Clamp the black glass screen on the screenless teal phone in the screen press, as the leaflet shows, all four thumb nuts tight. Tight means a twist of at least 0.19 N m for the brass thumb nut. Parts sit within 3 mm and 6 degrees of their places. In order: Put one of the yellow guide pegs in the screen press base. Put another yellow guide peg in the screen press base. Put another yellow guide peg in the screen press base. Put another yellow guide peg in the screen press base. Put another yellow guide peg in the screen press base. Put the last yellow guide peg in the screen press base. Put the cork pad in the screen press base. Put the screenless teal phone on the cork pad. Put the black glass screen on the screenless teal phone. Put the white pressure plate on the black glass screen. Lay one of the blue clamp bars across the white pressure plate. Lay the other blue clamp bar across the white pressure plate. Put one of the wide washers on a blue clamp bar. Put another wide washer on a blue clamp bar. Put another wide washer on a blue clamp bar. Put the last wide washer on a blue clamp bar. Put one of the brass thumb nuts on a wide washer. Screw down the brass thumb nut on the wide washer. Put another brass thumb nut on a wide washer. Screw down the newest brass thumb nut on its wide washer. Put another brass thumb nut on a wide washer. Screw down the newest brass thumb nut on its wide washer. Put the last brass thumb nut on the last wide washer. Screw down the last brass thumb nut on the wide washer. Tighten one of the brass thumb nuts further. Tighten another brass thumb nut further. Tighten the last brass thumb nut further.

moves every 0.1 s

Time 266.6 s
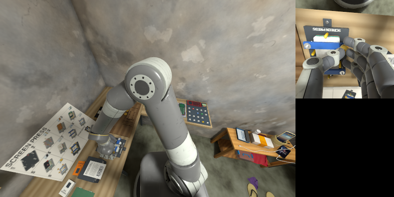C548 R438685295496600495470494405001t500489675i530505676m500513680r470505676e501537299

R500500500500552500500
R500500500500552500500
R500500500500552500500
R500500500500552500500
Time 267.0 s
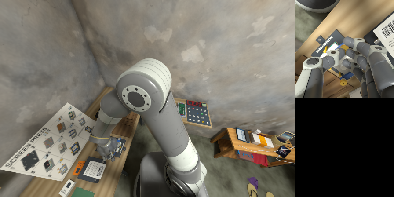C548 R438685295493600499410494456001t500489675i530506676m500513680r470505676e499534290

R500500500500552500500e491497475
R500500500500552500500
R500500500500552500500
R500500501500552500500
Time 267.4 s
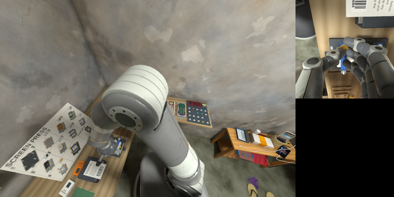C548 R438685295494600503403493525001t500489675i530506676m500513680r470505676e495533280

R500500501500553500500
R500500501500554500500
R500500501500555500500
R501500501500556500500
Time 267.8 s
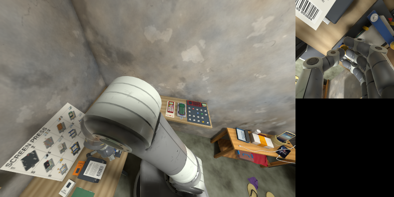C548 R438685295499600506463494593001t500488675i530506676m500512680r470505676e491534271

R501500501500557500500
R501500500500557500500
R501500500500557500500
R501500500500557499500e489506482
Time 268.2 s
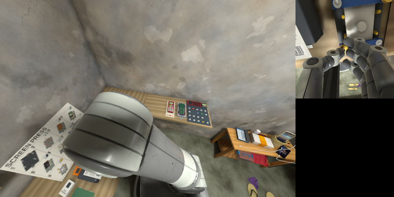C548 R438685295503600505539495592001t500488675i530506676m500512679r470505676e487536264

R501500500500548499500t500504497i500501500m500494497r500501500
R501500500500535500500t500500499i500506501m500499498r500506501
R501500501500512501500t500495501i500509502m500503499r500510502
R502499501500488502500t500494501i500509502m500504499
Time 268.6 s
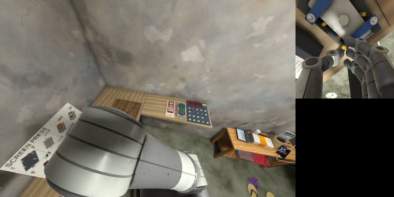C548 R438685295505600502585495552002t500487675i530510677m500512678r470510677e485537260

R501499500500467502500t500494501i500506501r500506501
R500499500500452501500t500497500
R500499500500446501500
R500500500500445500500
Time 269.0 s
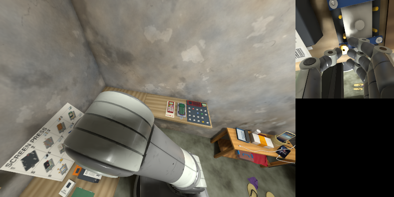C548 R439684295501600503536496593011t500482676i530516678m500516678r470516678e489535266

R500500500500445500500
R499500500500446500500
R500500500500446500500
R500499500500445500500
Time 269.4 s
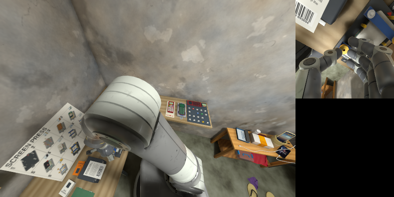C548 R438685295498600504453496588011t500482676i530516678m500516678r470516678e492534274

R500499500500445500500
R500500500500446500500
R500500500500446500500
R500500500500446499500
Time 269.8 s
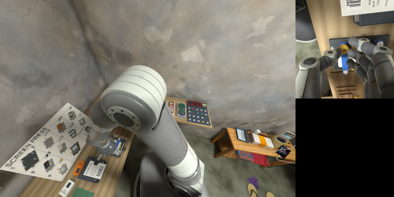C548 R438684295496600502406496533011t500482676i530516678m500516678r470516678e495534282

R500500499500446499500
R500500499499445500500
R501500500499445500500e505503518
R501500500500445500500
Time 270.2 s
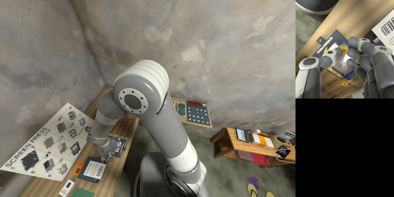C548 R438684295497600498419496442011t500482676i530516678m500516678r470516678e497535290

R500500499500445500500
R500500500500446500500
R500500501500446500500
R501500500500446500500t500501500i500498500m500498500r500498500
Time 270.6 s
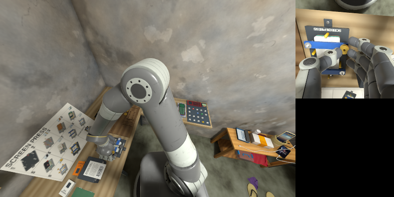C548 R438684295499600497480497402011t500482676i530516678m500516678r470516678e499537299

R501501500500445500500t500505500i500494500m500495500r500494500
R501501500500446500500
R500501500500454500500t500505500i500494500m500495500r500494500
R500501500500466500500t500505500i500495500m500495500r500495500
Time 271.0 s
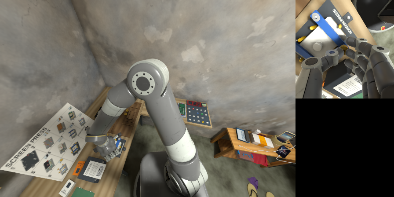C548 R439685295502600497565497424003t500486676i530511678m500512678r470511678e501541307

R500501500500488500500t500505500m500499500
R500500500500513500500t500502499i500499499m500498499r500499499
R500501500500534500500t500504498i500499499m500496498r500499499
R500501500500548500500t500506496i500498498m500494497r500498498
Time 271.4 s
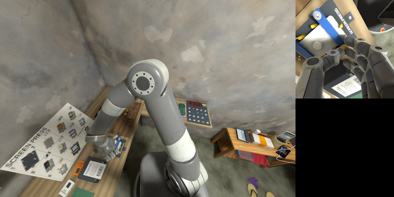C548 R438685295502600497562497422002t500488676i530507678m500513679r470507678e501540306

R501500500500554500500t500506497e495492479
R500500500500555500500
R500500500500555500500
R500500500500555500500
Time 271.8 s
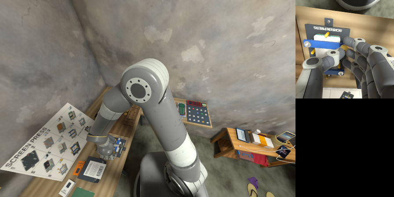C548 R438685295499600497485497401001t500488675i530506676m500513679r470506676e499537297

R500500500500555500500
R500500500500555500500
R500500500500555500500
R500500500500555500500
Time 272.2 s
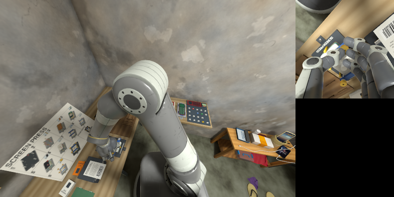C548 R438685295497600498415496447001t500489675i530506676m500513679r470506676e497535289

R500500501500555500500
R500500501500554500500
R500500501500554500500
R500500501500555500500
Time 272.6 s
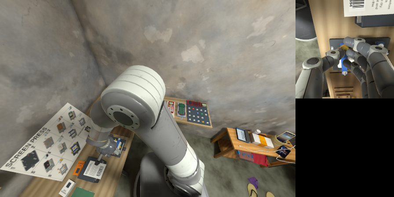C548 R438685295497600501408496538001t500489675i530506676m500513679r470506676e494534281

R500500501500555500500
R501500501500555500500
R501500501500555500500
R501500501500555500500
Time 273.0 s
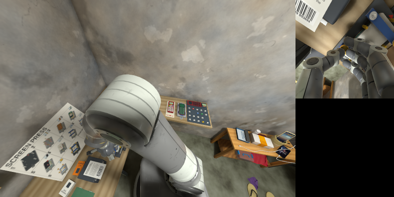C548 R438685295499600503469497595001t500488675i530506676m500513679r470506676e491534273

R501500501500554500500e491503479
R501500501500554500500
R501500500501555499500
R501500500501554499500
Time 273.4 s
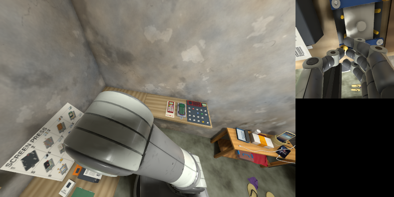C548 R438685295501600503551497586001t500488675i530506676m500512678r470506676e487536264

R501500500500546500500t500504497i500501500m500496498r500501500
R501500500500535500500t500499499i500505501m500499499r500505501
R501500500500520500500t500495500i500509501m500503499r500509501
R501500500500507500500t500495501i500509502m500504500r500509502
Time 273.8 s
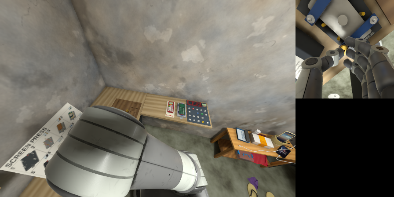C548 R438685295503600501587497549002t500487675i530508677m500512678r470508677e485537260

Rt500495501i500506501m500504500r500506501
R500500500
Rm500501500
R500499500501491500500
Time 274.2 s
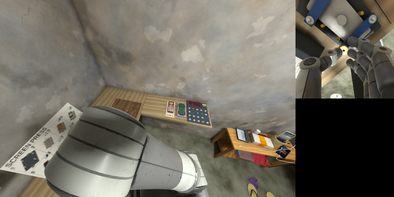C548 R439685295503600501589497546011t500482676i530515678m500516678r470516678e485537260

R500498500501479500500
R500499500500465500500
R500500500500453500500
R500499501500447500500
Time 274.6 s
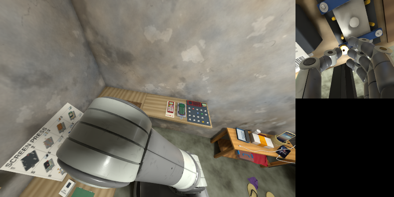C548 R438685295501600503555496584011t500482676i530516678m500516678r470516678e487535264

R500499500500445500500
R500500500500446500500
R500500500500446500500
R500500500500446500500
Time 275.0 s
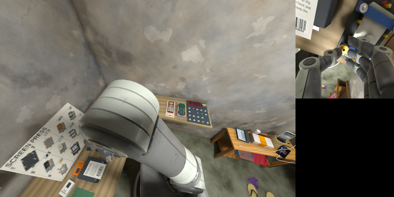C548 R438685295499600504483496599011t500482676i530516678m500516678r470516678e491534272

R500500500500445500500
R500500500500445499500
R500499500500446499500
R500500499500446500500
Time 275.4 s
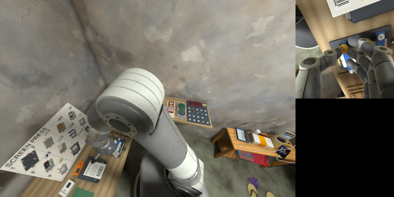C548 R438685295497600502410496543011t500482676i530516678m500516678r470516678e494534280

R500500499499445500500
R500500500499445500500
R500500500500446500500
R501500500500446500500
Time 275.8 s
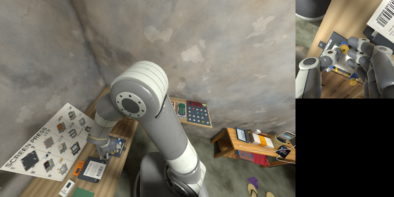C548 R438685295496600499405496470011t500482676i530516678m500516678r470516678e497535289

R501500500500445500500e504504517
R500500500500445500500
R500500499500446500500
R500500500500446500500
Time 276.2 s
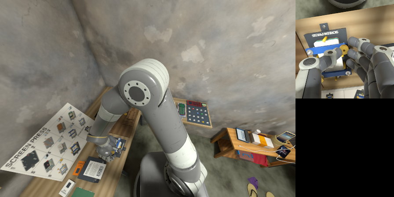C548 R438685295498600497470496405011t500482676i530516678m500516678r470516678e499537297

R501500501500445500500t500502500i500498500m500499500r500498500
R501500500500445500500t500505500i500495500m500495500r500495500
R500501500500446500500i500495500r500495500
R500501500500454500500t500505500i500495500m500495500r500495500
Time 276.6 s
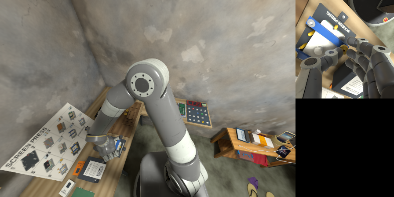C548 R438685295501600497552497415005t500485676i530512678m500513678r470512678e501540305

R500501500500466500500t500505500i500495500m500495500r500495500
R500501500501488500500t500505500i500496500m500500499r500496500
R500501500500513500500t500502499i500499499m500498499r500499499
R500501500500534500500t500504497i500499499m500496498r500499499
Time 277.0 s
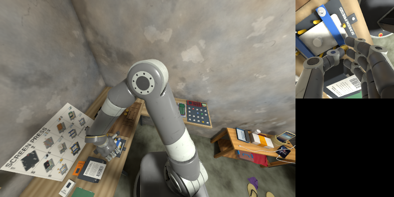C548 R438685295502600498571497430002t500488677i530508678m500513679r470508678e501541307

R501501500500548500500t500506496i500499498m500494498r500499498e496492482
R501500500500554500500t500506497
R500500499500555500500
R500500500500555500500
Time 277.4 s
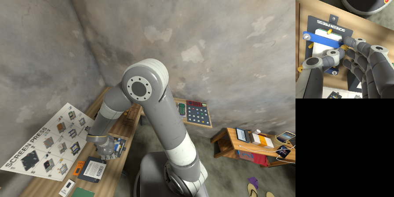C548 R438685295499600497495497400001t500488675i530507676m500513678r470507676e499538299

R500500500500555500500
R500500500500555500500
R500500500500555500500
R500500500500555500500
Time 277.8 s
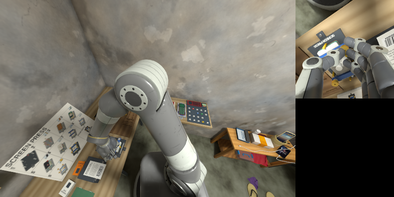C548 R438685295497600498421497438001t500489675i530507676m500513679r470507676e497535291

R500500501500555500500
R500500501500555500500
R500500501500554500500
R500500501500554500500
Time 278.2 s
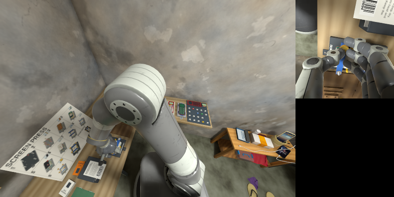C548 R438685295497600501402496518001t500489675i530507676m500513679r470507676e494534283

R500500501500555500500
R500500501500555500500e492500478
R501500501500555500500
R501500501501555500500
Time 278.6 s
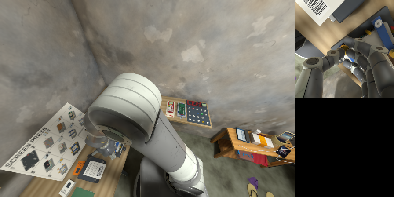C548 R438685295498600502449497586001t500489675i530507676m500513679r470507676e491534274

R501500501501554500500
R501500501500554500500
R501500501500555500500
R501500501500555500500
